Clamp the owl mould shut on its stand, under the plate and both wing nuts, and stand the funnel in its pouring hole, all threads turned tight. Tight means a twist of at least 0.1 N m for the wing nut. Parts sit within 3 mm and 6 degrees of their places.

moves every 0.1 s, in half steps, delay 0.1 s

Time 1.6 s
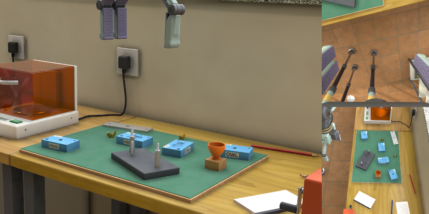C514 R498526446500600500567500426120e434492504

hold
R501504504500494500500
R502508511500482500460
R507516526500462500460
R512526543500440500460
R514534557500420500500
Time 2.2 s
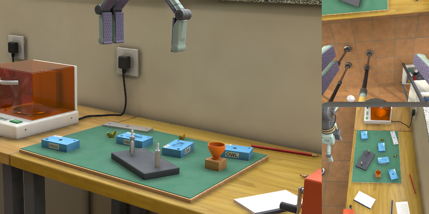C514 R499528450500600500580500440118e432491504

R517540566500408500460
R517540566501404499460
R518542567501402499462
R518542570501402499500e477504505
R518542570500400500500e485522511
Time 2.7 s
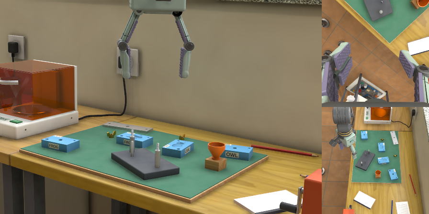C514 R504539467500600500597500522076e423489505

R518542567500402500500e490518509
R517542566501404499500
R517542566501404499500
R516542569501402499500e500524508
R518542570501400499500e502534511
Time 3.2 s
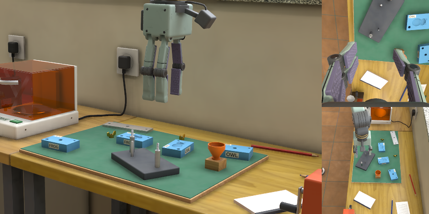C514 R508551486500600500542500591061e421491507

R518542567500402500500
R518542567500402500500
R518542567501400499500
R517542566501404499500
R517540566501404499500
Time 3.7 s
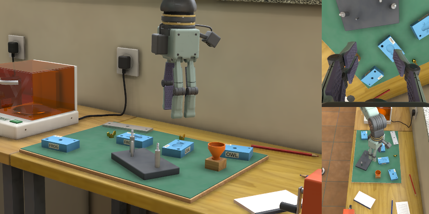C514 R513562504500600499454501589061e423497508

R514536557503416500500
R512526543501436501500
R509516527500458500500
R505510517501476499500
R502506509501488499500
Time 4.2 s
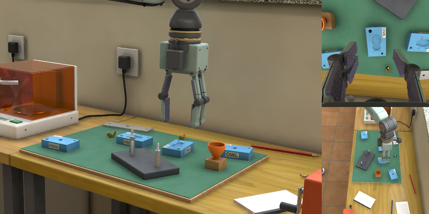C514 R516570516499600499411500546061e427499508

hold
hold
hold
R500508500
R500520500
R500534503
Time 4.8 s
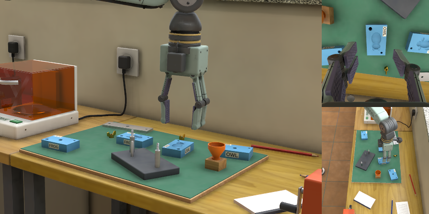C514 R516571517500600500410500544061e427500508

R498542504
R500544503
R500540500
R500528500
R499516501501500499475
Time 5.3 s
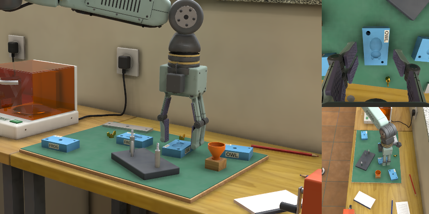C514 R516582517500600500410500544061e428505509

R500508500
hold
hold
hold
hold
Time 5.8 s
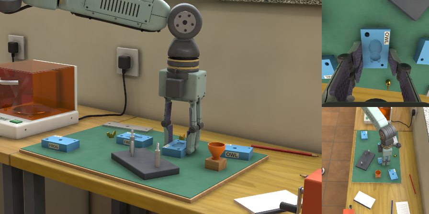C514 R516583517500600500410500544042e428506510

R500500500
R500500500500500500492
hold
hold
R500486500
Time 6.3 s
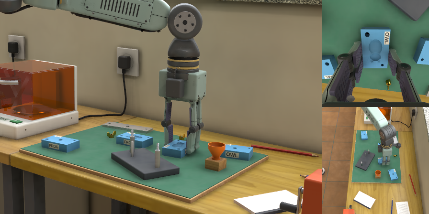C514 R516583517500600500410500544041e428506510

R499466499500504500500
R495440491500518500500
R490426482499538501500
R483430472499564501500
R478446464499584501500
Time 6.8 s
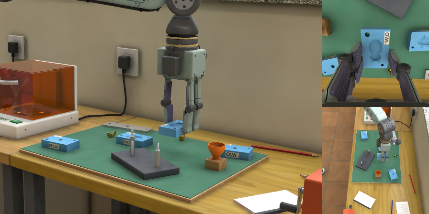C514 R515570515500600500420500561041e425500509

R474464456500596500500
R474480456500596500500
R474490456499598501500
R475494458499598501500
R474498456500600500500
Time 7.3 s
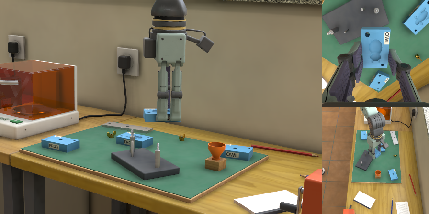C514 R508563503500600500496500600041e418498509

R474502456500600500500
R475508458500596503500
R477516459500592503500
R481526464500576500500
R486532475500554500500
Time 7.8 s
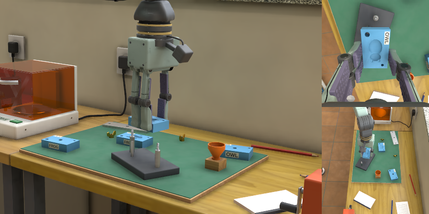C514 R501565492500600500575500566041e413503510

R492528488499530501500
R497520497
R500510500
hold
hold
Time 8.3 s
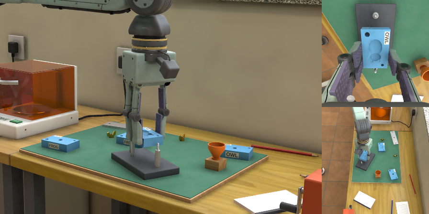C514 R500571490500600500586500551041e412507511

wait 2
R500500500
R499504501501500499500
R499508501
R500510500
R500510500
R500510500
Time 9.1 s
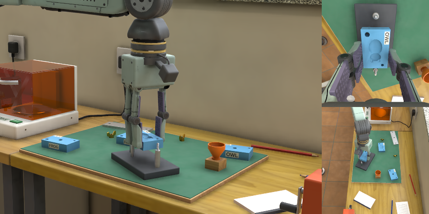C514 R500573490501600500586499551041e412507512

R500510500
R500510500
R500508500
R500508500
R500510500
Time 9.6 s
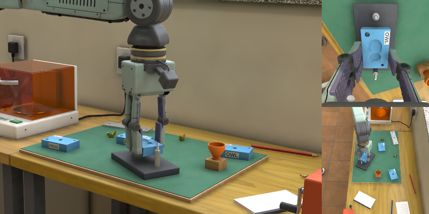C514 R500575490501600500586499551041e412509512

R500510500
R500510500
R500510500
R500510500e501514501
R500510500
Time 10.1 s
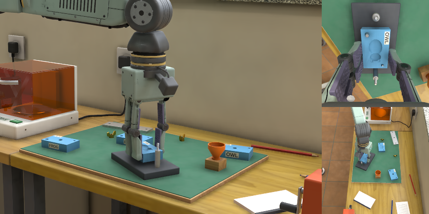C514 R500578490500600500586499551041e412510512

R500510500
R500506500
hold
R500502500
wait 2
R500502500500500500514
hold
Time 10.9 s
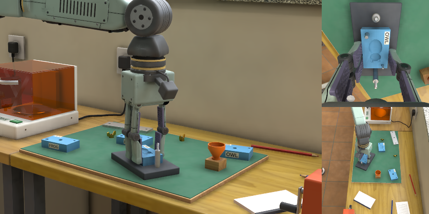C514 R500580490501600500586499551041e412512512

hold
hold
hold
hold
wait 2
R500486500500500500506
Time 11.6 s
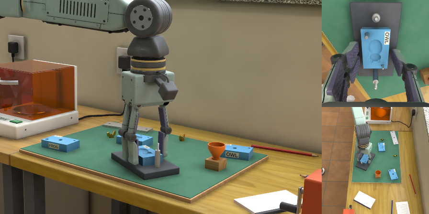C514 R500580490500600500586499551056e412512512

R503470500
R510446505500496500500
R521432511500492500500
R542436519500482500500
R564450529500474500500
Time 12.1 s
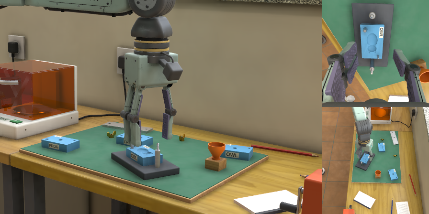C514 R502570491501600500584499554062e413507511

R586478538500464500500
R600498545500458500500
R605510548500456500500
R602514548501458499500
R598518546501458499500
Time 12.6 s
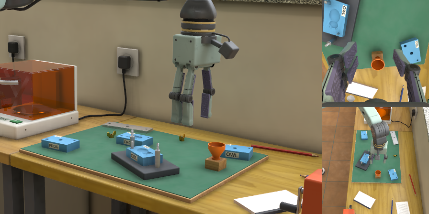C514 R524564501500600499563501578062e435505508

R593524543501462499500
R573530533503470497500
R547534522503480497500
R522528512
R508520506
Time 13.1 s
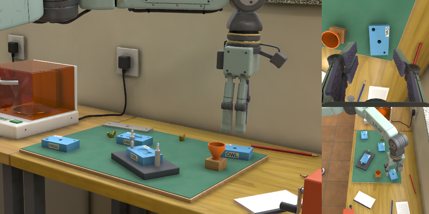C514 R545570510500600499537501593062e456510500

R501508501501500499500
hold
hold
R501514501
R501528501501498501500
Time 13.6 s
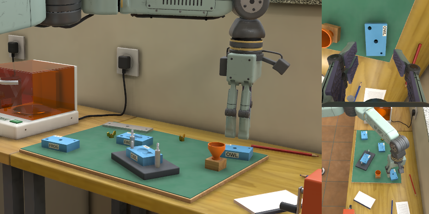C514 R546573511500600500536500593062e456511499

R501542501
R500544500
R500536500
R500522500500500500476
R500510500
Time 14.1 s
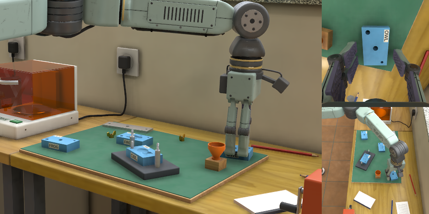C514 R546582511500600501535500594062e457516500

R500506500
hold
hold
hold
R500500500500500500492
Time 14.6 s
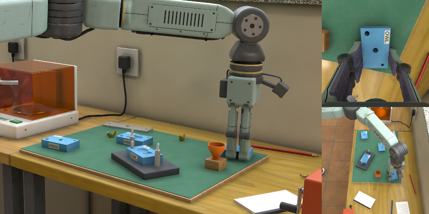C514 R547584511500600501535500594042e457517500

hold
hold
R500486500
R499468499
R489440494500504500500
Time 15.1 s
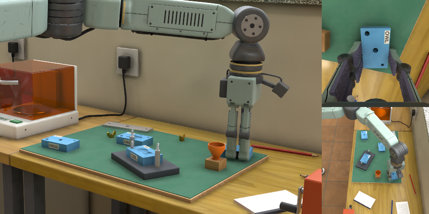C514 R547583511500600501535500594042e457516499

R475424487500510500500
R451424479500520500500
R429438467499530501500
R414464459499536501500
R402482454499540501500
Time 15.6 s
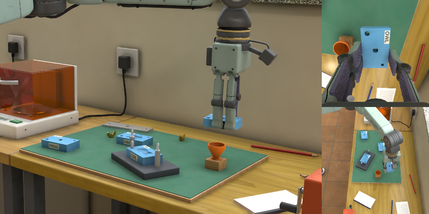C514 R537566507500600501547499588042e447506504

R399492454497542503500
R399496454497544503500
R400506453497542503500
R407516457499538501500
R431528468499530501500
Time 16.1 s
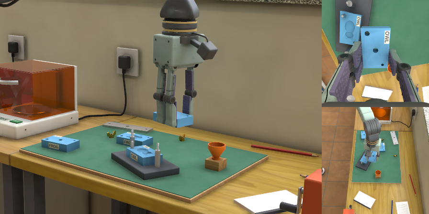C514 R511564495501600501577499564042e422503510

R457538479499518501500
R481534491497508503500
R492522497
R499510499500502500500
hold
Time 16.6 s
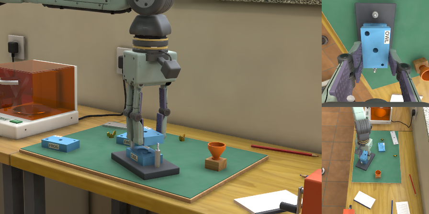C514 R500571490500600500586500552042e412507511

hold
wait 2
R499500501
R499504501
R497508500
R499510499
